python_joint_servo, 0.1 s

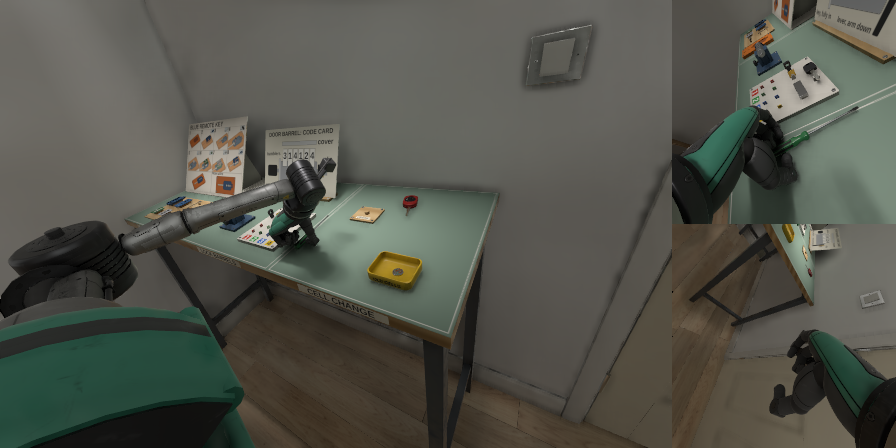R joints 123 62 -102 84 127 -61 -81, 626 -267 945, 42 -1 -91, 4 100 1, 30, tips 16 16 107, 16 78 107, 6 44 74, -10 41 66, -22 39 59. L joints 96 97 -83 111 -127 100 -57, 417 583 860, 17 7 -98, 32 -95 -1, 15, tips 17 -25 107, 17 -68 108, 7 -44 73, -10 -40 65, -21 -38 59. Torso joints 146. Base. Head 50 20. Camera 176 71 1208, 49 72 -49, 74 -64 -20
right.servo_j([2.145, 1.078, -1.780, 1.471, 2.209, -1.058, -1.408])
right.gripper.move(0.030)
right.move_thumb(0.016, 0.016, 0.107)
right.move_index(0.016, 0.078, 0.107)
right.move_middle(0.006, 0.044, 0.074)
right.move_ring(-0.010, 0.041, 0.066)
right.move_little(-0.022, 0.039, 0.059)
left.servo_j([1.677, 1.693, -1.442, 1.929, -2.210, 1.750, -1.000])
left.gripper.move(0.015)
left.move_thumb(0.017, -0.025, 0.107)
left.move_index(0.017, -0.068, 0.108)
left.move_middle(0.007, -0.044, 0.073)
left.move_ring(-0.010, -0.040, 0.065)
left.move_little(-0.021, -0.038, 0.059)
torso.move(0.146)
base.move(0.000, 0.000, 0.000)
head.move(0.874, 0.357)

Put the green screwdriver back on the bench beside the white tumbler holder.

left.servo_j([1.703, 1.697, -1.390, 1.932, -2.190, 1.802, -1.041])
left.move_thumb(0.017, -0.026, 0.106)
left.move_index(0.018, -0.068, 0.108)
left.move_middle(0.007, -0.044, 0.074)
left.move_little(-0.021, -0.039, 0.059)
